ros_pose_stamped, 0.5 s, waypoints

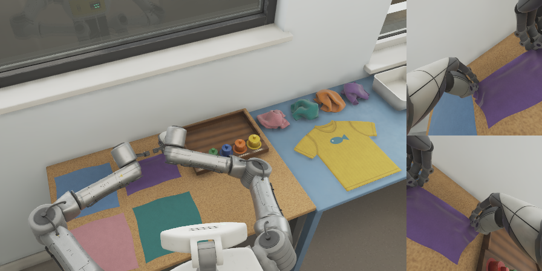R 746 -91 95, 0 0 -100, 100 4 0, 0, tips 20 59 129, 25 69 135, 6 59 134, -11 62 132. L 738 84 94, 0 1 -100, -100 -4 0, 0, tips 20 -58 130, 25 -71 135, 6 -58 133, -11 -62 131. Base. Camera -305 142 1338, 64 -25 -73, -38 -93 -2
right_pose: {position: {x: 0.7457, y: -0.0915, z: 0.0955}, orientation: {x: 0.694, y: 0.720, z: 0.000, w: 0.003}}
right_gripper: {position: 0.0000}
right_thumb: {thumb_x: 0.0204, thumb_y: 0.0589, thumb_z: 0.1286}
right_index: {index_x: 0.0252, index_y: 0.0690, index_z: 0.1349}
right_middle: {middle_x: 0.0058, middle_y: 0.0589, middle_z: 0.1338}
right_ring: {ring_x: -0.0113, ring_y: 0.0619, ring_z: 0.1315}
left_pose: {position: {x: 0.7384, y: 0.0836, z: 0.0939}, orientation: {x: -0.722, y: 0.692, z: 0.003, w: 0.002}}
left_gripper: {position: 0.0000}
left_thumb: {thumb_x: 0.0202, thumb_y: -0.0584, thumb_z: 0.1299}
left_index: {index_x: 0.0253, index_y: -0.0711, index_z: 0.1354}
left_middle: {middle_x: 0.0056, middle_y: -0.0579, middle_z: 0.1327}
left_ring: {ring_x: -0.0111, ring_y: -0.0622, ring_z: 0.1312}
base: {forward: 0.0000, left: 0.0000, turn_left: 0.000}

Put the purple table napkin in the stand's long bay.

right_pose: {position: {x: 0.7458, y: -0.0915, z: 0.1063}, orientation: {x: 0.694, y: 0.720, z: -0.002, w: -0.001}}
right_thumb: {thumb_x: 0.0204, thumb_y: 0.0697, thumb_z: 0.1233}
right_index: {index_x: 0.0235, index_y: 0.0551, index_z: 0.1299}
right_middle: {middle_x: 0.0058, middle_y: 0.0541, middle_z: 0.1315}
right_ring: {ring_x: -0.0113, ring_y: 0.0627, ring_z: 0.1315}
left_pose: {position: {x: 0.7389, y: 0.0843, z: 0.1049}, orientation: {x: -0.719, y: 0.695, z: 0.003, w: -0.004}}
left_thumb: {thumb_x: 0.0212, thumb_y: -0.0733, thumb_z: 0.1219}
left_index: {index_x: 0.0227, index_y: -0.0557, index_z: 0.1301}
left_middle: {middle_x: 0.0056, middle_y: -0.0571, middle_z: 0.1318}
left_ring: {ring_x: -0.0111, ring_y: -0.0613, ring_z: 0.1312}
base: {forward: 0.0002, left: 0.0006, turn_left: 0.000}
